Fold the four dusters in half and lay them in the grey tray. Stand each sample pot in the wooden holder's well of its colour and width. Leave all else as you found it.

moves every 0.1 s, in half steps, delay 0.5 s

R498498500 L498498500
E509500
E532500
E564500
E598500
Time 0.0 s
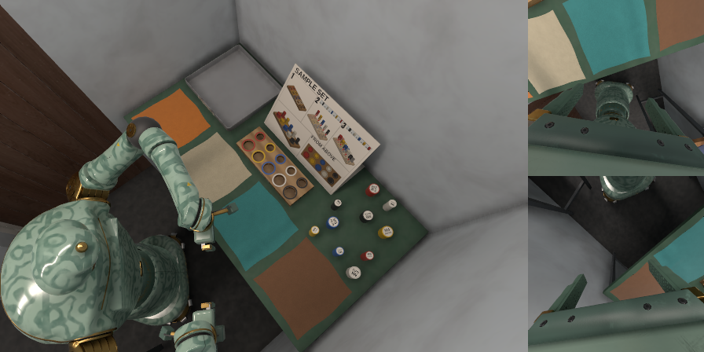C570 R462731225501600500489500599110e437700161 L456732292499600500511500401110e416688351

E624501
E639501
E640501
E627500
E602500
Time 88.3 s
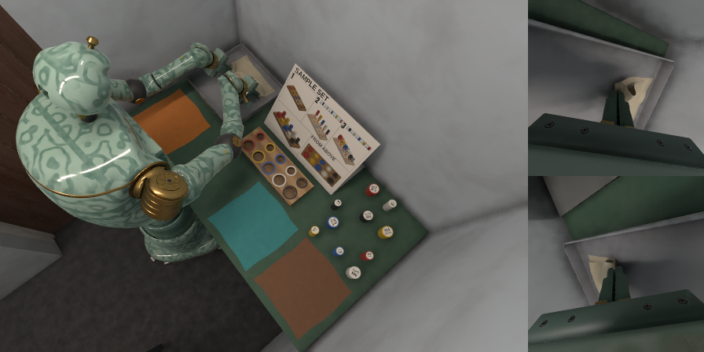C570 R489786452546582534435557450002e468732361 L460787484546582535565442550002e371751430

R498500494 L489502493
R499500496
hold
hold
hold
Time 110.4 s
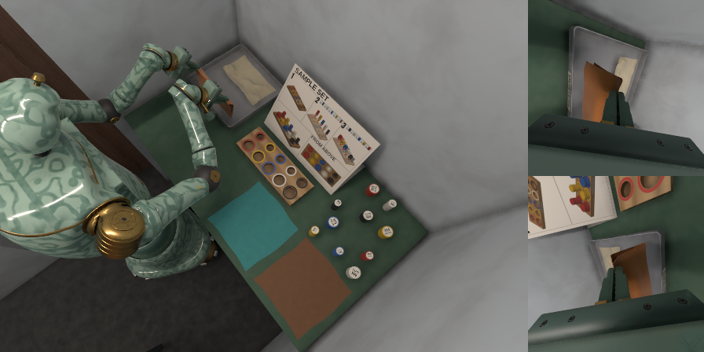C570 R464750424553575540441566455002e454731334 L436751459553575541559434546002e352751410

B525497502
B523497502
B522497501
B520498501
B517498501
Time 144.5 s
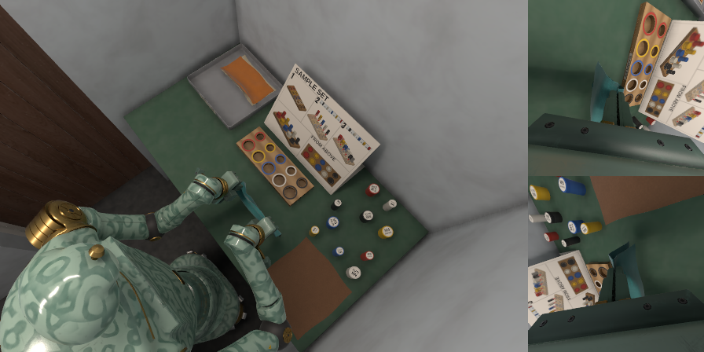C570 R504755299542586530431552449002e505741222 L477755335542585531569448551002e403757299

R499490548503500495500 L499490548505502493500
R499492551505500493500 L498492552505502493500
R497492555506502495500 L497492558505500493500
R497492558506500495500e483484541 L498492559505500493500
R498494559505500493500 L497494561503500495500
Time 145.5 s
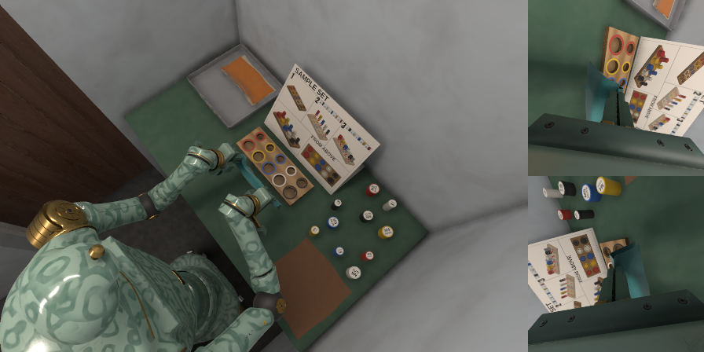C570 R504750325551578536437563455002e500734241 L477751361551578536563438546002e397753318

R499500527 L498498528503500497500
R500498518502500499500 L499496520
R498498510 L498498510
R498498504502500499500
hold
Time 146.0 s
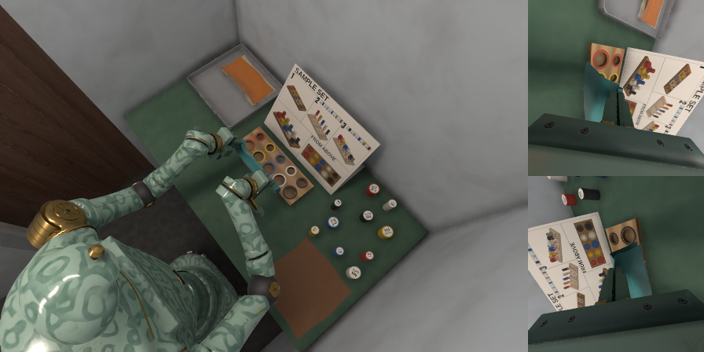C570 R503750339554575538439566457002e496727250 L477750375554575538561434543002e394750326

hold
R500500497
hold
hold
B501503500
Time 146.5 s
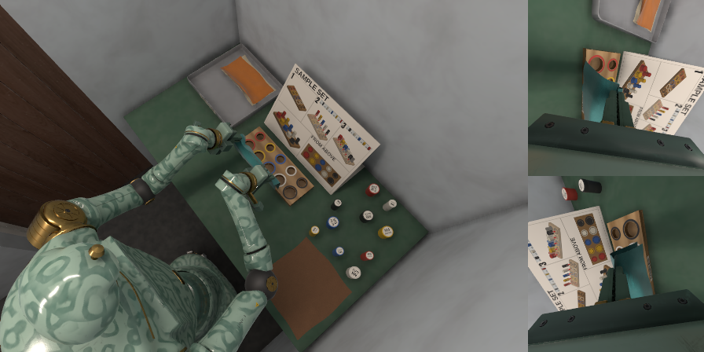C570 R503749341555574539439567457002e495726253 L476750378554574539561433543002e393749328

B503510500
B507520501
B510531501
B513540501
B516547501
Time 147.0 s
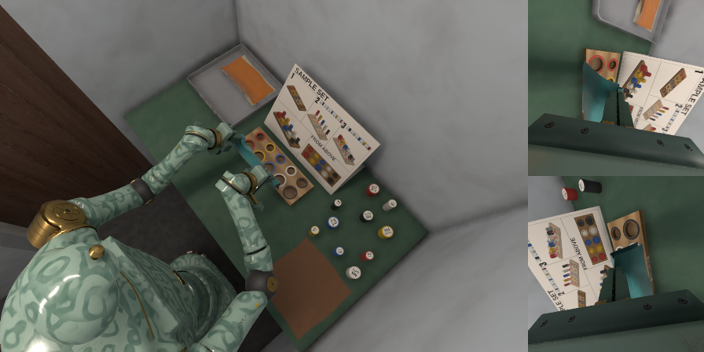C570 R503750341555574539439567458002e495726253 L476750378554574539561433543002e393749328

B519554502
B520559502
B521563502
B521565502
B522565502
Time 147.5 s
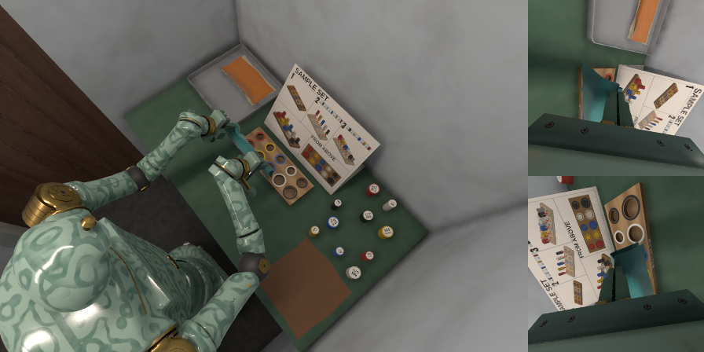C570 R494750361555574539439567457002e487726270 L467750397554574539561433543002e385749345

B522564502
B521561502
B519557502
B517551502
B514544502
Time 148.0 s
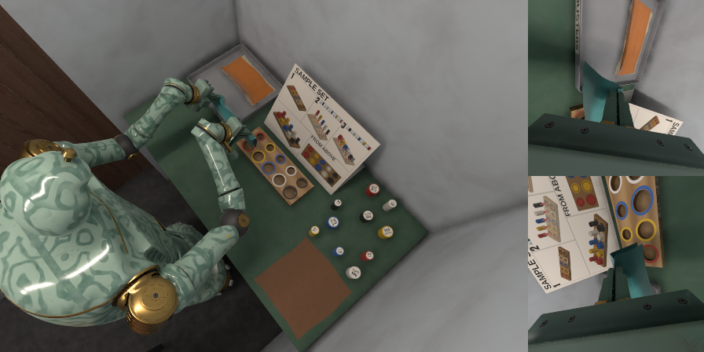C570 R478750395554574539440567457002e472726302 L450750431554574539560433544002e369749377

B512535501
B509526501
B506517501
hold
hold
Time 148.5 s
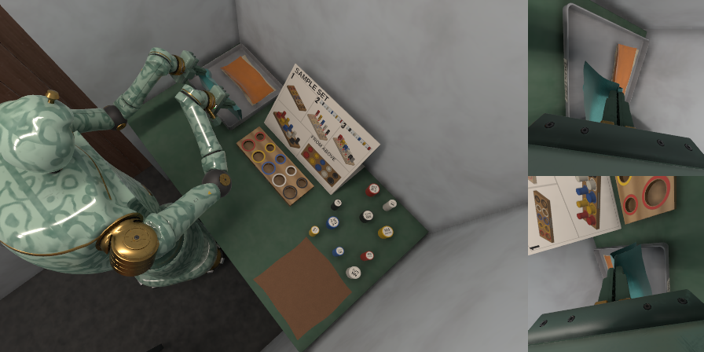C570 R465750420554574539440567456002e459726331 L437750456554575539560433544002e355749404

hold
hold
hold
hold
hold
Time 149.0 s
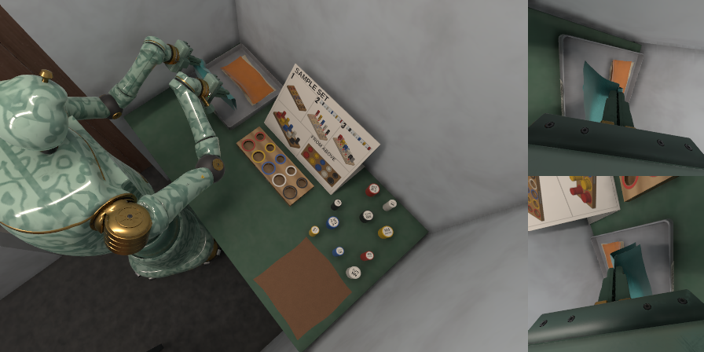C570 R461750428554574540440567456002e455726338 L434750463554575540560433544002e351749412

hold
hold
hold
hold
hold
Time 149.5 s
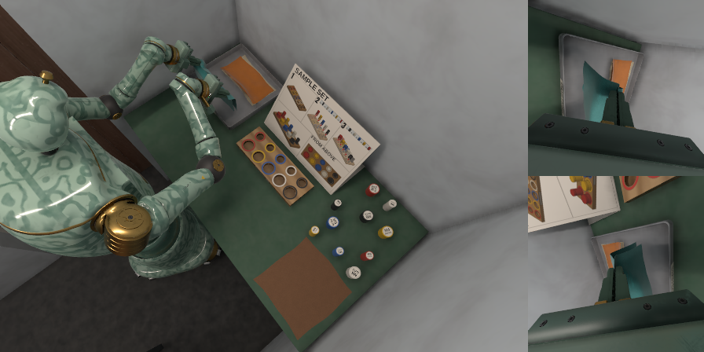C570 R462750427554574540440567456002e455726338 L434750463554575540560433544002e351749412

hold
hold
hold
hold
hold
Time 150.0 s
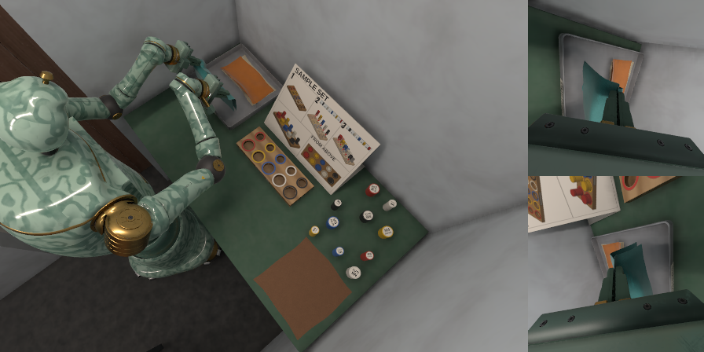C570 R461750427554574540440567456002e455726338 L434750463554575540560433544002e351749412

hold
hold
R501498502 L501498502
R504498505 L504498505
R508498509 L509500508
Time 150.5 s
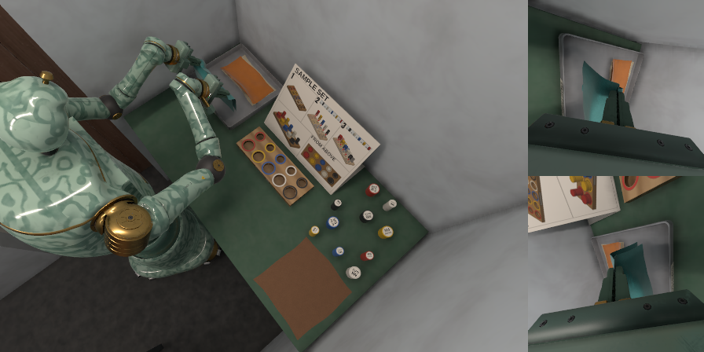C570 R461750427554574540440567456002e455726338 L434750463554575540560433544002e351749412

R512500511 L512500511502500499500
R514500514502500499500 L514498514
R516498516 L514498517
R517498517 L517498517500500497500
R518500519 L518500519
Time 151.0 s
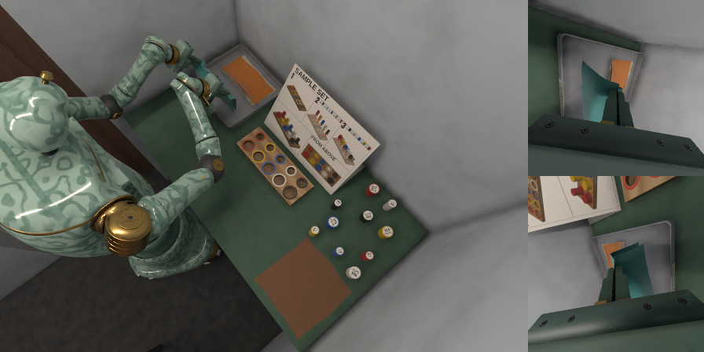C570 R463750429554574540440567456002e455725339 L435750464554575540560433544002e352749412

R518502519502500499500 L518500519502500499500
R518502519 L518500519502500499500
R520500517500500497500 L520500517
R520500517 L518502516502500499500
R517502517502498499500 L518502516503500497500
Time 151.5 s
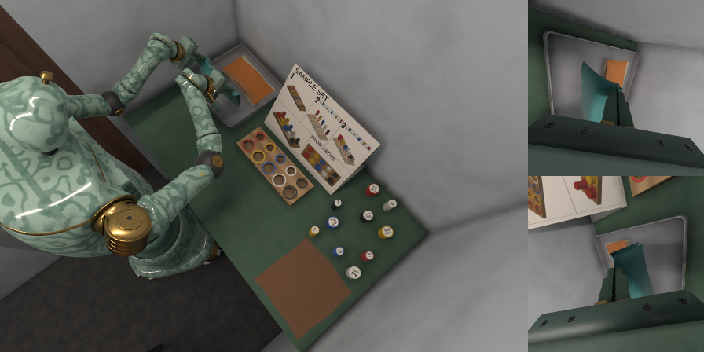C570 R467750434554574540440568457002e455722341 L440751469554574540559432544002e355746415

R517500514 L517502514
R519502513502500499500 L517502514500500497500
R519504513 L519502513
R518506516502500499500 L520508515
R518508516 L521510516
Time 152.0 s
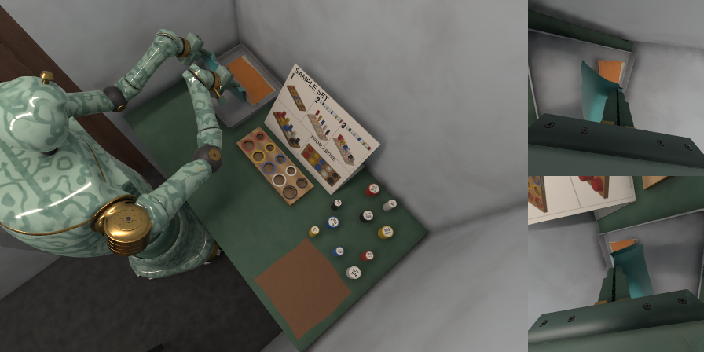C570 R472751439555573541442569457002e454718344 L445751474555573541559431543002e358743417

R519514513 L518514516
R517518512 L516516513
R511520507 L509520505
R504520502498500501500 L503520500500500500500
R496522495 L495522497498500501500
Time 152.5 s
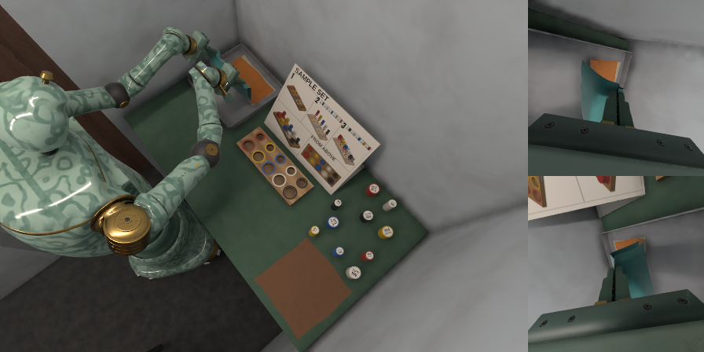C570 R478753443556572541442569457002e452714347 L451754478556572541558431543002e362739419

R489522493498500504500 L489524493497500503500
R487524490498500504500 L487524490498500504500
R485524489498500504500 L485522489498500504500
R486524486495500504500 L485522489497500505500
R484520487497500505500 L484520487497500505500
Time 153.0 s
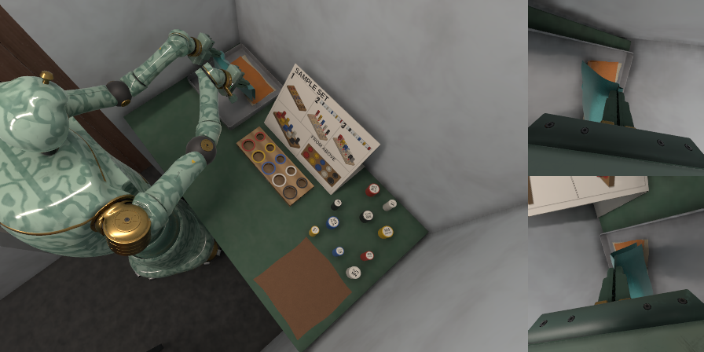C570 R480758444555573541442569457002e449714349 L452759480555573541558431543002e363738419

R481518487495500507500 L483518486497500505500e487508500
R481518487495500507500 L481516487495500507500
R481516487497500505500 L481518487495500507500
R482518484497500505500 L482520484494500505500
R482520484495500507500 L482518484495500507500
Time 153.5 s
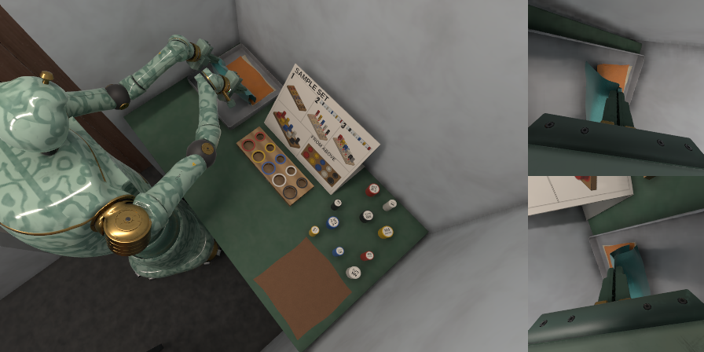C570 R476764441552576539439565455002e449718347 L449765477552576539561435545002e361741417

R483518486494500508500 L481518487495500507500
R480518488494500508500 L481520487495500507500
R480520485494500508500 L481518487494500508500
R480520485494500508500e502504496 L481518487494500508500
R483518486494500508500 L483520486494500508500
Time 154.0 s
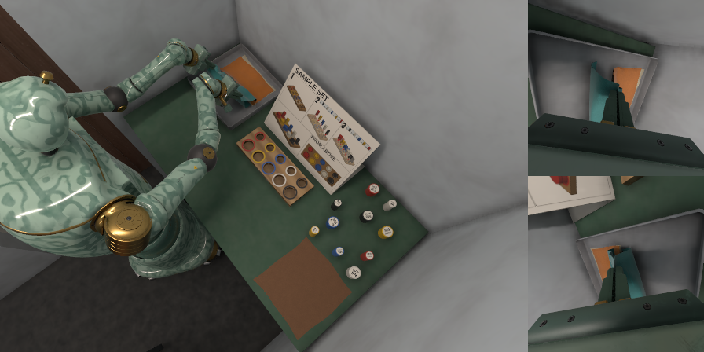C570 R471770437547581535435559452002e449721345 L443771473547581535565441548002e358744416

R484518487494500508500 L483520486494500508500
R483520488494500508500 L483518486495500509500
R481520487494500508500 L484520487495500509500
R483520486496500508500 L484522487494500508500
R484522487496500508500 L483522488494500508500
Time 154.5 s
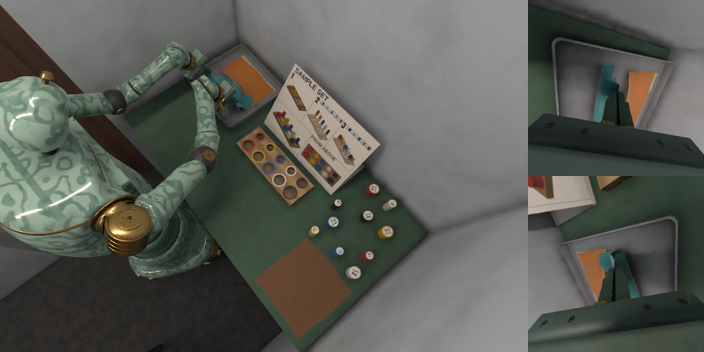C570 R466775434542586531431552449002e449723345 L439776470542585530569448551002e356746414

R487522487494500508500 L483520488494500508500
R485520489494500508500 L485520489494500508500
R487518490495500507500 L487518490495498507500
R488516492495500507500 L491516492497498505500
R492512494 L492512494497500505500
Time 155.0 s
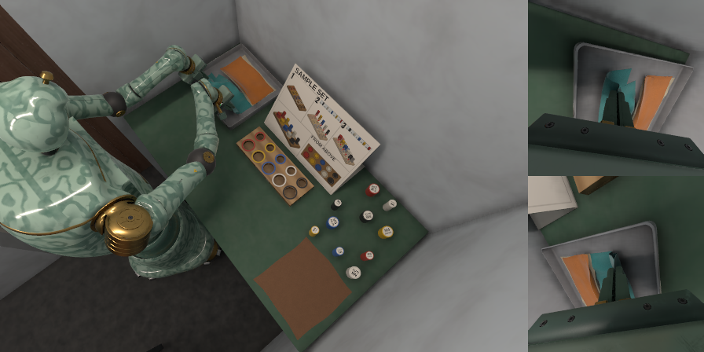C570 R462781431535590526427543446002e448725344 L434782466535590525573457553002e356747413

R493508495497500503500 L493508495
R495506497 L495506497498500501500
L496504498498500501500
hold
hold
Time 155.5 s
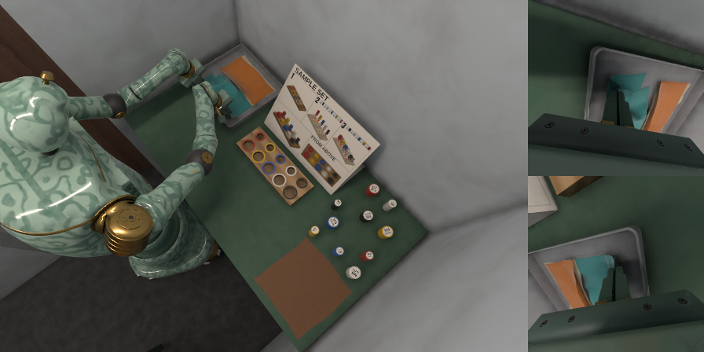C570 R459786429530593522425537445002e446726344 L432786464530593522575463555002e356748412

hold
R503496500 L503494500
R506490501 L505488503502500499500
R508484504502500499500 L509482505
R511478507 L511478507502500499500
R513474510502500499500 L512474508503500497500
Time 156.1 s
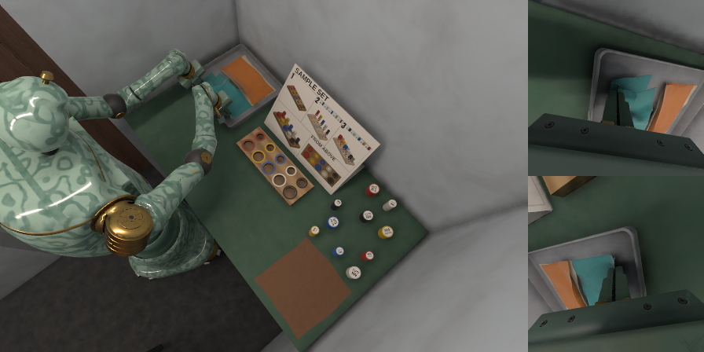C570 R458787429529593521425536444002e445726344 L431788464529593521575464556002e356748412

R513470510503500497500 L513468510
R515466508 L516466510503500497500
R518466509503502497500 L516466510502500496500
R516468510502502496500 L515466511503500495500e507484512
R515466511502500496500 L515466511e509484514
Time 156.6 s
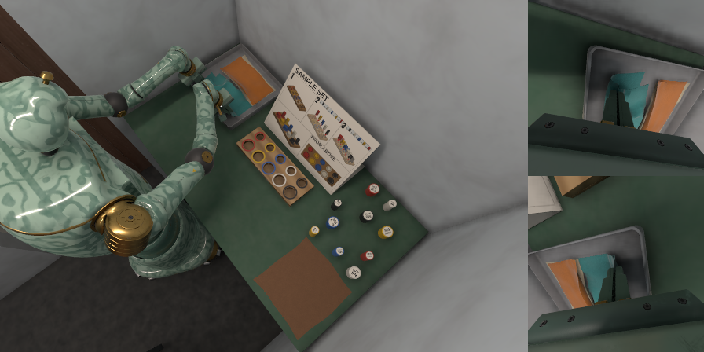C570 R461782430530593522425537445002e446724345 L433783466530593522575462555002e358746413

R513464510503500497500 L513466510503500497500
R516466507503500497500 L513466510
R518464509502500496500 L515464511503500497500
R515466508502500496500 L512464511
R512466508 L510466510503500497500
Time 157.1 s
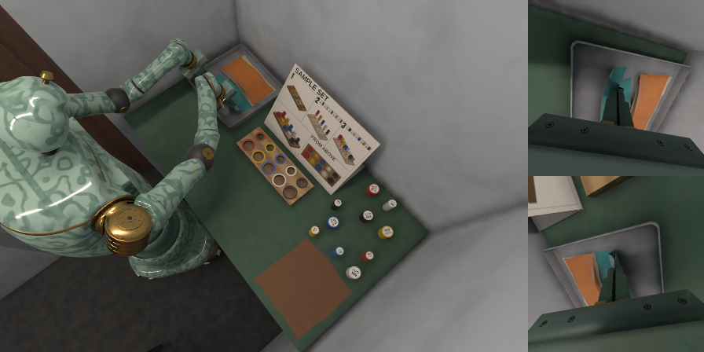C570 R465773433533591524426541446002e448720347 L438774469533591525573459554002e361742416

R514464507503500497500 L512464508502500496500
R514464507 L512464508
R511464507502500496500 L509464508503498497500
R508468506 L508468506
R505472503 L507472505502500499500
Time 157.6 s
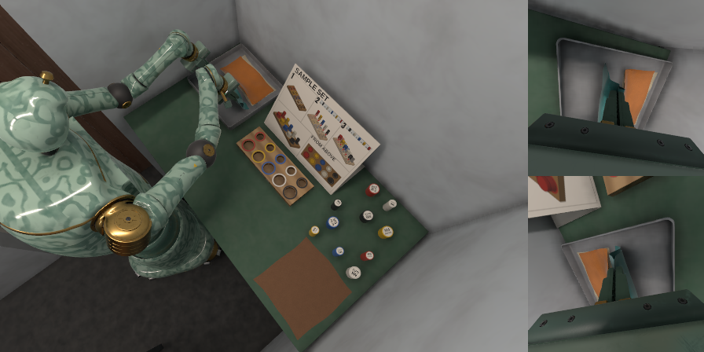C570 R469764435535590526427543447002e449716348 L441765471535590526573456553002e365738418

R506478501502500499500 L503478503
R504486502 L501484502502500499500
R503492500
hold
hold
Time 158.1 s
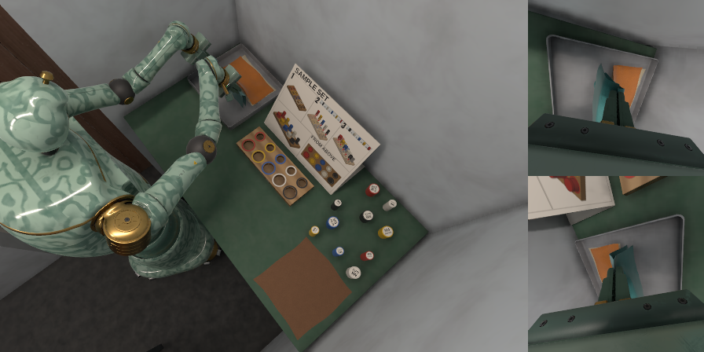C570 R472755437537589527428546447002e450712349 L444756473537589528571454553002e368734419

hold
hold
R499500498
hold
hold
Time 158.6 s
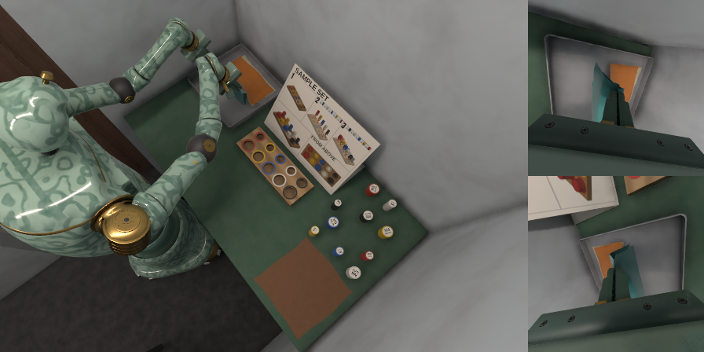C570 R472754438537589528428546448002e451711349 L444755474538588528571453552002e369734419

hold
hold
L500498500
hold
hold
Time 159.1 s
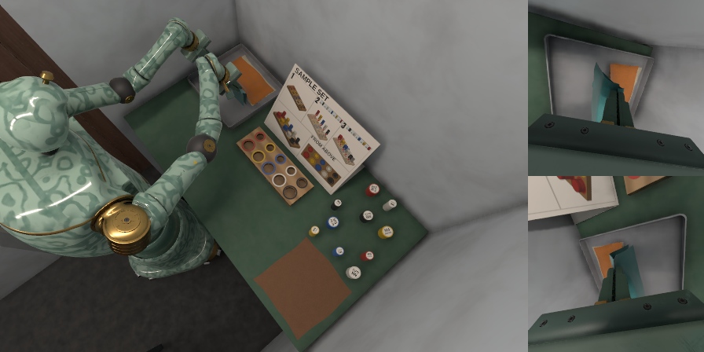C570 R472754438537589528428546448002e451711349 L444755474538588528571453552002e369734419

hold
hold
hold
hold
hold
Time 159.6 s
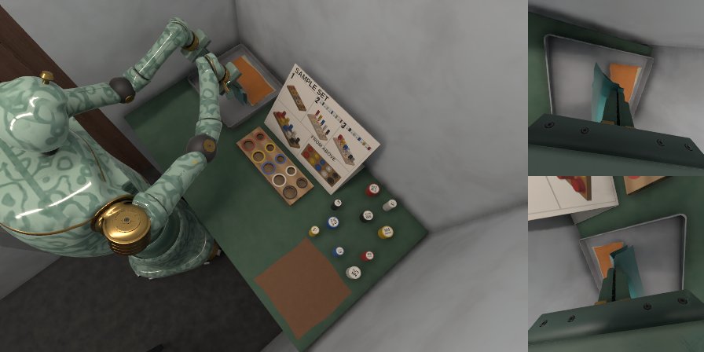C570 R472754438537589528428546448002e451711349 L444755474538588528571453552002e369734420

hold
hold
R503498500500500497500 L501498502502500499500
R505496503502500496500 L504496505502500496500
R509494505503500495500 L506496508503500495500
R512494508505500493500 L510494510505500493500
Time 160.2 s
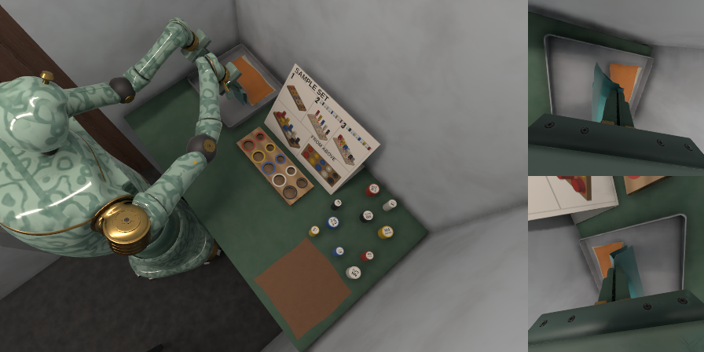C570 R472754438537589528428546448002e451711349 L444755474538588528571453552002e369734420

R516494510506500492500 L515494511505500493500
R517494512507500489500 L517494514506500492500
R521496513508502488500 L518494516510500490500
R523496515508502488500 L520494517511500488500
R523494515508500488500 L520496517508500488500
R523496515508500488500 L520496517508500488500
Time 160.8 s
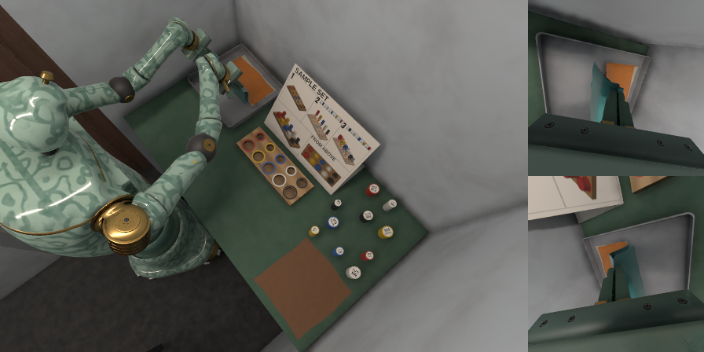C570 R475753440541586531431552449002e450711350 L447754476542586531569448551002e369733420

R523500515507500489500 L522498518510500490500
R524502516505500491500 L522502518506500492500
R524504516505500491500 L522504518505500493500
R524508516505500493500 L520508517505500493500
R517510512503500495500 L516510513506500495500
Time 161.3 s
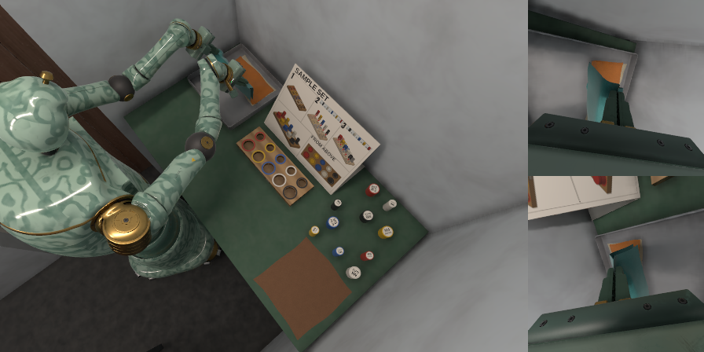C570 R480752443549579536436561453002e449709351 L452753480549579536564439547002e368732421

R511508507503500495500 L510510510506500495500
R502510499 L500510500
R494510492500500500500 L489510493500498500500
R486512486 L483510488498498501500
R480512483498500501500 L477510485498500504500
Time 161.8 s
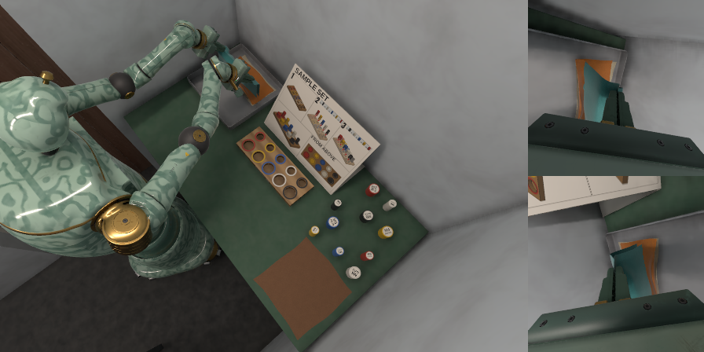C570 R486754448555574540441568456002e442704356 L458755484555574539559433544002e370730422

R475512479497500503500 L475512482e475520498
R475510479 L475512482
R476512481498502504500 L476512484497500503500
R480514483497502505500e514512489 L477512485497500505500
R482514484495500504500 L479514487497500505500
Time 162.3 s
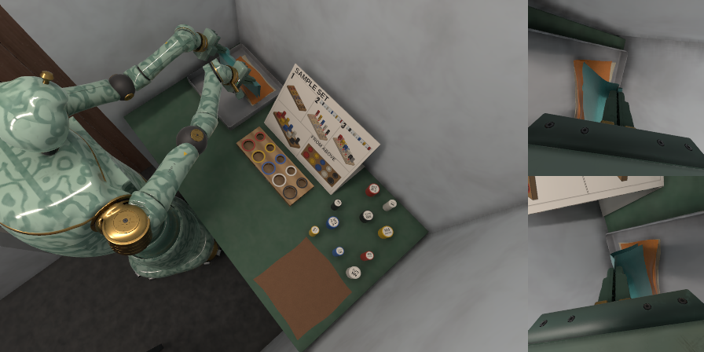C570 R485757447555573541442569457002e446710352 L457758483555573540559432543002e368733421

R482514484495500504500 L480514485497500505500
R482514484497500505500 L480512485497498505500
R482514484497500505500 L480514485497498505500
R482514484497500505500 L480516485497500505500
R482516484494502505500 L479516487497500505500
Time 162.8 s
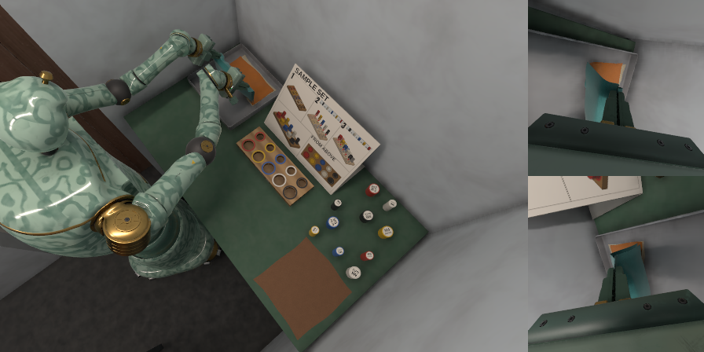C570 R479760443553575539439566456002e450715348 L451761479553575539561434544002e362738419

R482516484494502505500 L480514488497500505500
R483514486497500505500 L481516487495500507500
R484516487497500505500 L481518487495500507500
R484518487494500505500 L483518488495500507500
R483518486494500505500 L483518488495498507500
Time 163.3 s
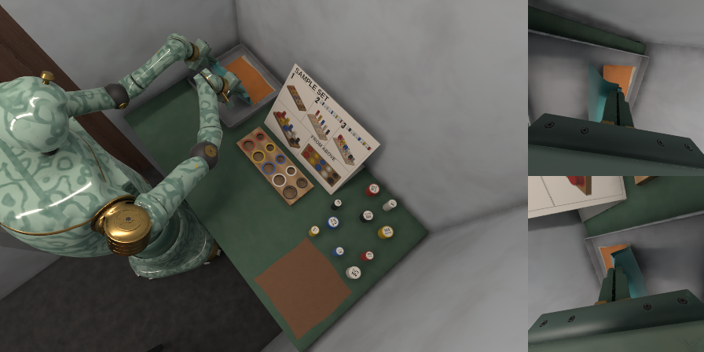C570 R473765438549579536436561453002e451719346 L445765475549579536564439547002e359742417

R483518486495500507500 L483518488495498507500
R486520486495500507500 L484518487495500507500
R487520487495502507500 L484520487495500507500
R485520489495502507500 L483522488496500508500
R484520487495500507500 L483522488496500508500
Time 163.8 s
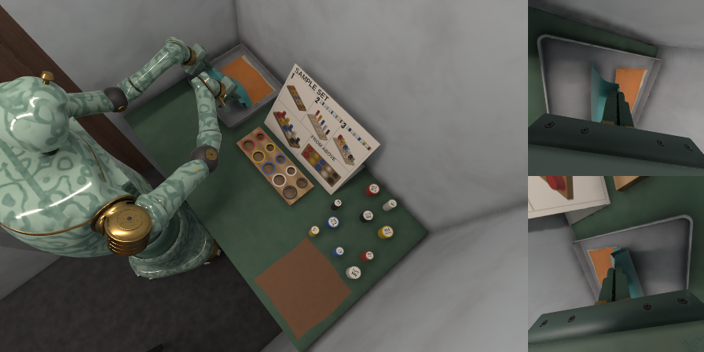C570 R469769436545583533434556451002e450722344 L441770472545583533567444549002e358744416

R486520486495500507500 L484520487495500507500
R487520487494500505500 L485520489495500507500
R487520487494500505500 L485520489495500507500
R485522489495500507500 L484522490495500507500
R485522489495500509500 L484522490494500508500
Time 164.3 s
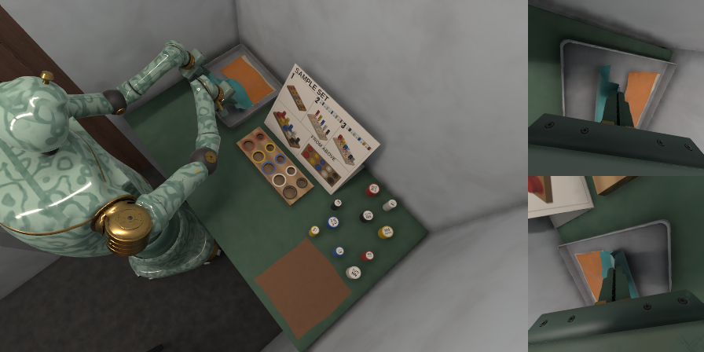C570 R465775433540587529430550449002e449724343 L437775469540587529570450551002e356746414

R485520489494500508500 L485522489495498509500
R488520489495500507500 L487518490496498508500e497498503
R490518490495500507500 L488516492495500507500e495498504
R491514492497500505500 L489514493495500507500
R492512494495500504500 L492514496497500505500
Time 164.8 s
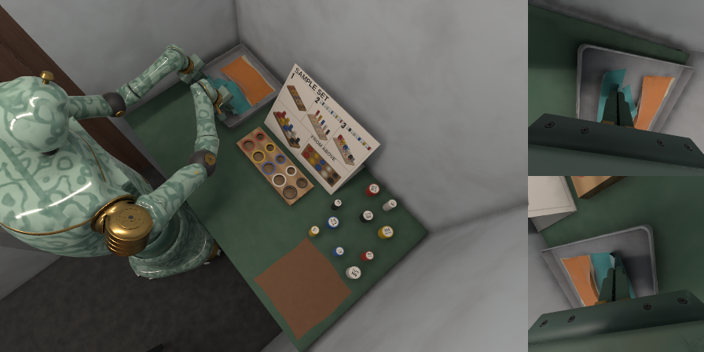C570 R461780430535590525427543446002e448727343 L433781466535590525573457553002e355747413

R495510494 L495510497498500504500
R496506495498500501500 L495506497
hold
hold
hold
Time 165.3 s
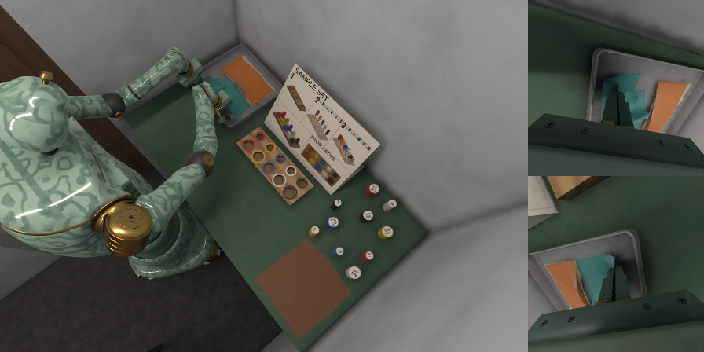C570 R458786427529593521425536444002e446727343 L430786464529594521575465556002e355747413

R503496500 L503494503
R505490503 L505488503
R511482507500500497500 L508482506502500499500
R512476508502502496500 L510476510502500496500
R513470510503502495500 L513470510503500495500
R515466511503500495500 L516466510506500495500
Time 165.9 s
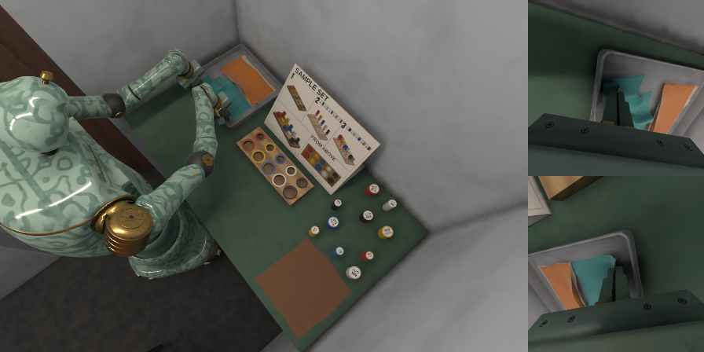C570 R458786427528594521425535444002e446728343 L430787463528594520576466556002e355747413

R517464512503500495500 L516464510506500495500
R515464511505500496500 L513462510503500495500
R513462510505500493500 L512462508503500495500
R512462508505500493500 L512462508505500493500
R511460507505500493500 L512462508506500492500
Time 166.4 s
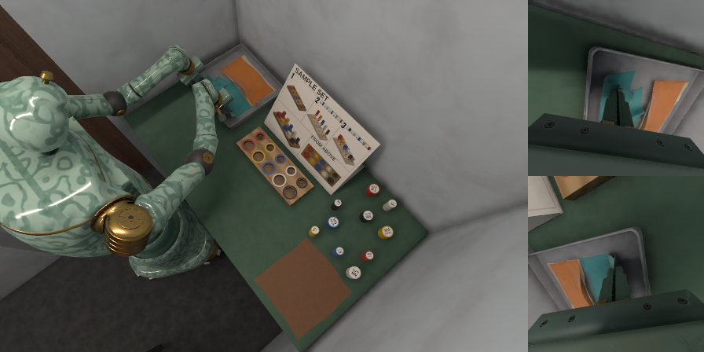C570 R461781429531593522425538445002e447725345 L433781465531593522575462555002e357746414

R511460507506500492500 L509460508506500492500
R511460507506500492500e514486499 L508460506505500493500
R509460508505500493500e513484500 L508460506505500493500
R509460505504500492500 L511460507506500492500
R511462507505500491500 L512462508506500492500
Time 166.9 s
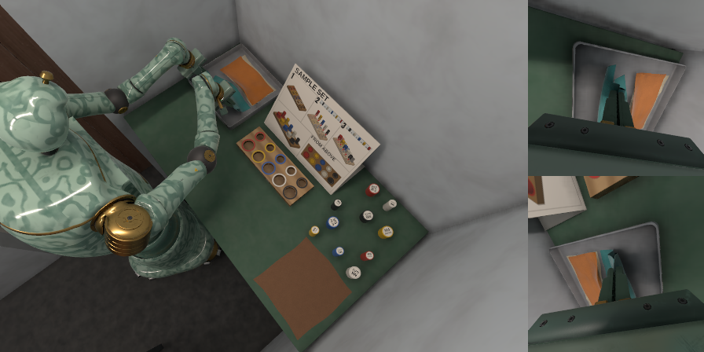C570 R465770432536590526428544447002e449722345 L437771468537589526572455553002e359744415

R512460508508500491500 L512460508508500491500
R512460508508500491500 L512460508508500491500
R511464507505500491500 L509464508508500491500
R508472506505500491500 L508470506506500492500e496494508
R505478506505500493500 L507478505505500493500
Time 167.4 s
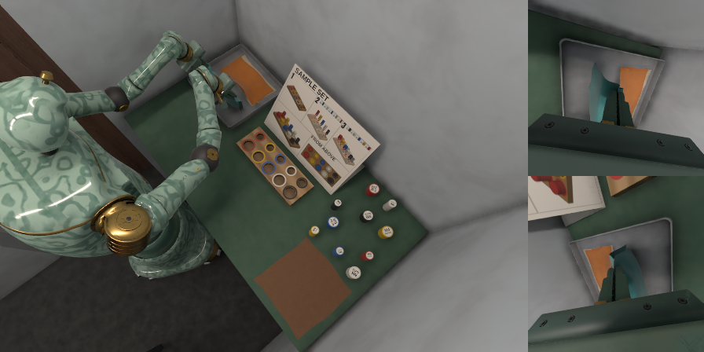C570 R467761434542586530431551449002e452719345 L439761470542586530569448551002e361742416

R505484503 L505484503
R503492500502500499500 L503492500500500497500
hold
hold
hold
